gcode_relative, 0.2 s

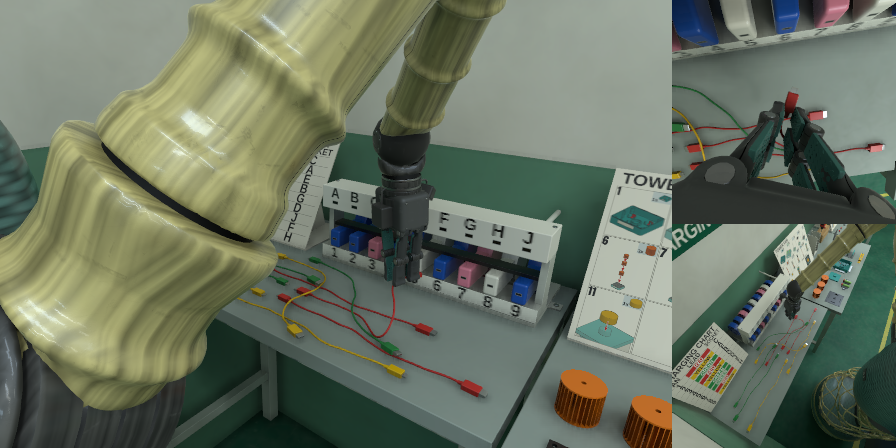R 647 -252 88, 6 -6 -100, -58 -82 1, 12. Base. Camera -48 -472 435, 84 42 -34, 46 -89 2

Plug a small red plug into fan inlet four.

G91 G1 X21.9 Y37.4 Z-1.6 A0.0 B-0.2 C13.1 S2.4
